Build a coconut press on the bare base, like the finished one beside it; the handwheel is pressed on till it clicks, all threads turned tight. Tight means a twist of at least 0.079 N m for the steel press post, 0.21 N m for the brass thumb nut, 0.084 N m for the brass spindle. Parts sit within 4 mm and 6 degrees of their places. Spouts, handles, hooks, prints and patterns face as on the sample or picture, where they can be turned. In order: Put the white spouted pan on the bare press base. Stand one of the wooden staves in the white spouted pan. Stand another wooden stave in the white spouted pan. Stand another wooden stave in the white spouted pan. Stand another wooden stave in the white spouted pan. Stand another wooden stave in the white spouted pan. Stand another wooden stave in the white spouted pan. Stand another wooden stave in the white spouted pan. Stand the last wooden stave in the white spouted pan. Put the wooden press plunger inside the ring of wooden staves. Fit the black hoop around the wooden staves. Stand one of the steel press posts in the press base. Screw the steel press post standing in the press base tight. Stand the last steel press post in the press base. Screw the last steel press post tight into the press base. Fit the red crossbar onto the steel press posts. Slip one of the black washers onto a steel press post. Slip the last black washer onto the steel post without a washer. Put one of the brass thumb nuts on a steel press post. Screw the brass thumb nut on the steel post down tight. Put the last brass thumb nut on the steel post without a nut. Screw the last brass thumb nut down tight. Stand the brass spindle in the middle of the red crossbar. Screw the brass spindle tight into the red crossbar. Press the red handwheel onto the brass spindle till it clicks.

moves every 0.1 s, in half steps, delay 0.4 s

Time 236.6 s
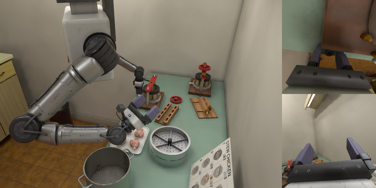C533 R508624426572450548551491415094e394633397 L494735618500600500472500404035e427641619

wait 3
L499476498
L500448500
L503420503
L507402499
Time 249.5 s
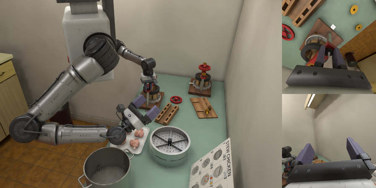C533 R508624426572450548551491415094e394633397 L510693563500600500403500477024e451639619

hold
hold
L500500500500500500510
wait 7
L500478500
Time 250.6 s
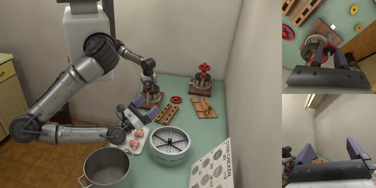C533 R508624426572450548551491415094e394633397 L510693563500600500403500477034e451639619

L499454498500498500515
L493434495500496500500
L481434487500492500500
L458478473501480502500
L433530457500470503500
L425562451498466501500
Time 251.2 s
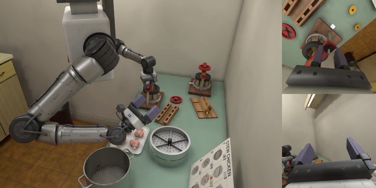C533 R508624426572450548551491415094e394633397 L509686562501600500403501476034e451636620

L428570454500468500500
L435576459500470500500
L440582462500472500500
L446586465500476500500
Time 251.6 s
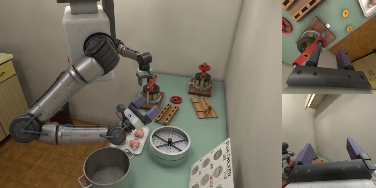C533 R508624426572450548551491415094e394633397 L499685555500600500408500460049e445641618

L452590470500480500500
L463596476500484500500
L474596483500488500500
L485578489
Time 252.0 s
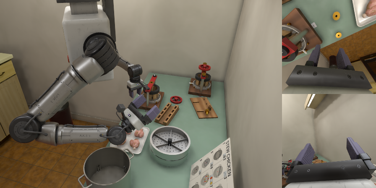C533 R508624426572450548551491415094e394633397 L485702546500600500420500440049e435650611

L493554498500498500500
L498528501
hold
hold
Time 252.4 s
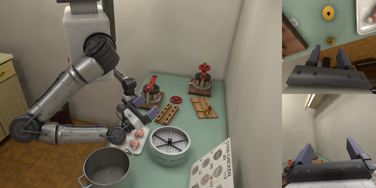C533 R508624425572450548551491415094e394633397 L477723542499600500427500432049e429655603

hold
L502516499
L502532499
L500532497
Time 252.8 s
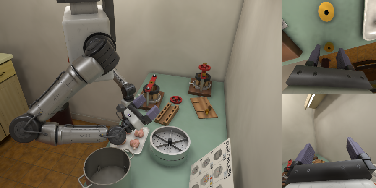C533 R508624426572450548551491415094e394633397 L477728541500600500427500431049e429656602

L499524498
L500514500
hold
hold
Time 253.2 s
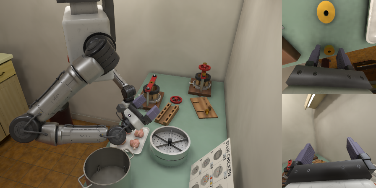C533 R508624426572450548551491415094e394633397 L477733541500600500427500431049e429657600

L500498500500498500460
L500500500500498500460
L500500500500500500460
hold
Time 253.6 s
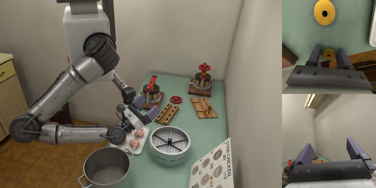C533 R508624426572450548551491415094e394633397 L477735541500600500427500432049e429658600

hold
L498500501500500500461
hold
L500500500
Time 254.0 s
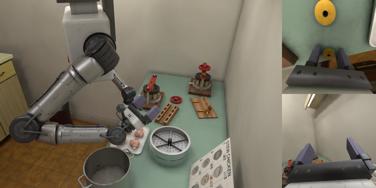C533 R508624426572450548551491415094e394633397 L477735541500600500428500431040e429658600

hold
hold
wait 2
L500478500
L500450500
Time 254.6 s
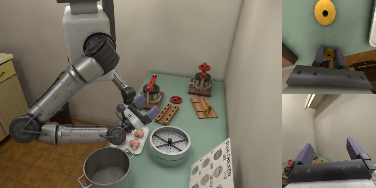C533 R508624426572450548551491415094e394633397 L477735541500600500428500431030e429658600

L501424502
L503406503
L509400513500494500500
L521404530500486500500
L535418549500478500500
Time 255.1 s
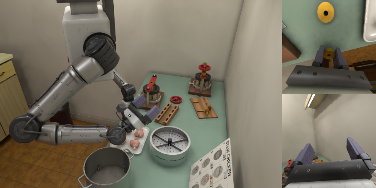C533 R508624426572450548551491415094e394633397 L477725541500600500428500431030e429656603

L545434567500472500500
L550446576500468500500
L554452580500464500500e516460539
L557460580500464500500
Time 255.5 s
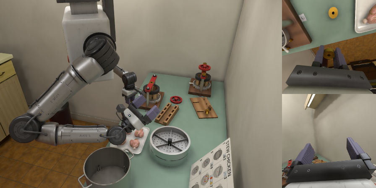C533 R508624425572450548551491415094e394633397 L481704547500600500435500424030e430650610

L558464582500464500500
L555470582500464500500
L557472583500464500500
L557474583502464499500
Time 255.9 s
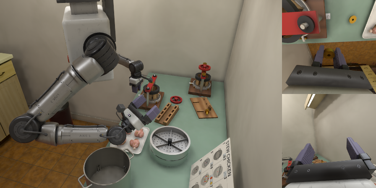C533 R508624426572450548551491415094e394633397 L493694565500600500456500410030e432642619

L555478582503464500500
L555482582501464502500
L557484583500464500500
L555488582502464499500
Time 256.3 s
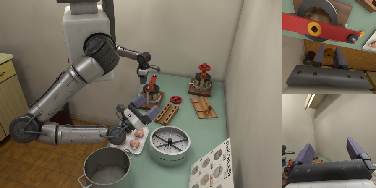C533 R508624426572450548551491415094e394633397 L506687583500600500483500402030e435636623

L550494576502466499500
L537504555500474500500
L523514533500486500500
L509514513502494499500
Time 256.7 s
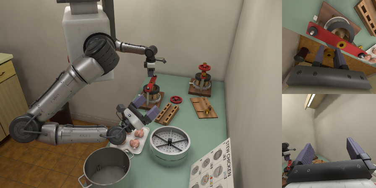C533 R508624426572450548551491415094e394633397 L518684601500600500510500401030e440634625

L503504503
L500500500500500500500
hold
hold
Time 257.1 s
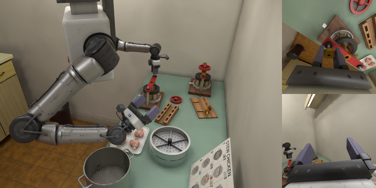C533 R508624426572450548551491415094e394633397 L523686609500600500523500403030e443635624

L502504499
L503508500
L503510500
L500510500
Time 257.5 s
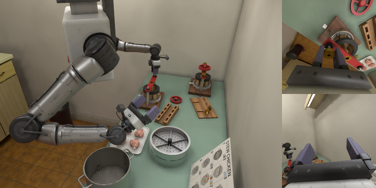C533 R508624426572450548551491415094e394633397 L523686610500600500524500403030e443635624

L499512498
L500512500
L500512500
L500510500
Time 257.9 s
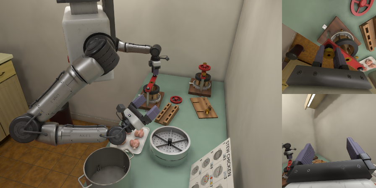C533 R508624426572450548551491415094e394633397 L524688609500600500523500403030e444635623

L500510500
L500500500
hold
hold
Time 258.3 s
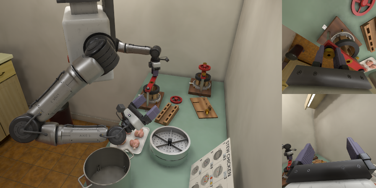C533 R508625426572450548551491415094e394633397 L524690610500600500523500403030e444636622

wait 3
L502500499500542500500
L502500499500584500500
L500500500500600500500
L500500500500600500500
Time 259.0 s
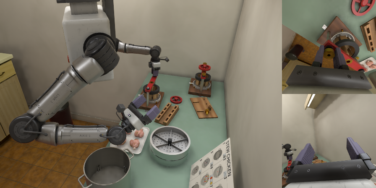C533 R508624426572450548551491415094e394633397 L524690609500600500523500403030e443636623

L500500500500600500500
L501500502500602500500
L501500502500600500500
L501500502500600500500
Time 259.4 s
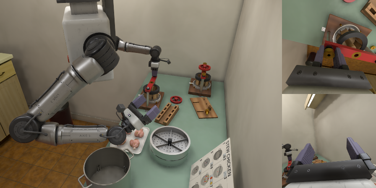C533 R508624426572450548551491415094e394633397 L524690609500600500465500406030e445631626

L501500502500600500500
L501500502500600500500
L503500500500600500500
L503500500500602500500
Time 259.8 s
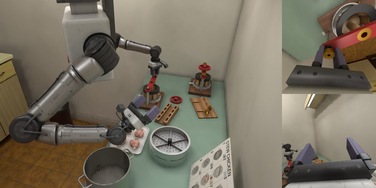C533 R508624425572451548551491415094e394633397 L524690609499600500410500457030e446627628

L503500500500602500500
L503500500500600500500
L503500500500600500500
L503500500500594500510
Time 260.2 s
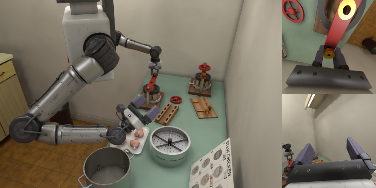C533 R508625426572451548551491415094e394633397 L523690609500600500405500531030e447624630

L503500500500562500509
L503500500500528500500
hold
hold
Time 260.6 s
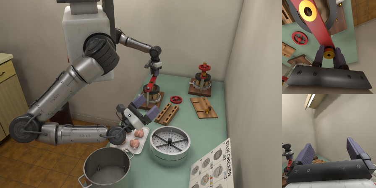C533 R508625426572450548551491415094e394633397 L523690609500600500452500588030e448621631

hold
L500500500500500500500
hold
hold
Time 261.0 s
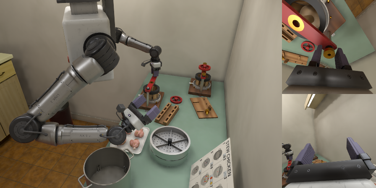C533 R508624426572450548551491415094e394633397 L524690609500600500472500596039e448620631

hold
L498500501500492500500
L498502501500454500500
L500502500500414500500
L499500498500398500500
L499498498500394500500
